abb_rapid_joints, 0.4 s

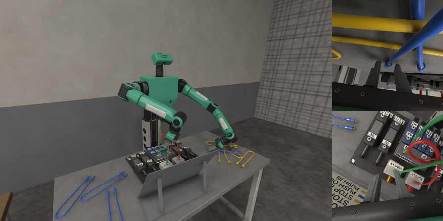R joints 100 33 -119 71 -65 95 -6, 632 -302 230, -44 -11 -89, -57 80 18, 28. L joints 58 27 -80 51 -65 94 -123, 578 184 19, -60 -49 -63, 64 -77 0, 28. Torso joints 791. Base. Camera 1347 -788 706, -79 53 -29, 56 83 1
T_ROB_R: MoveAbsJ [99.6,33.1,-119.4,70.9,-65.4,95.4,-6.2], vmax, fine, tool0;
T_ROB_R: g_MoveTo 28.3;
T_ROB_L: MoveAbsJ [57.7,26.8,-79.9,50.5,-65.3,94.1,-123.1], vmax, fine, tool0;
T_ROB_L: g_MoveTo 27.6;
Set_torso [791.2];
Set_base [0.0,0.0,0.0];

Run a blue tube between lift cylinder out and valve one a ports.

T_ROB_L: MoveAbsJ [57.5,26.5,-79.9,50.0,-65.4,94.0,-123.3], vmax, fine, tool0;
T_ROB_L: g_MoveTo 0.0;
Set_base [-0.1,0.2,0.0];
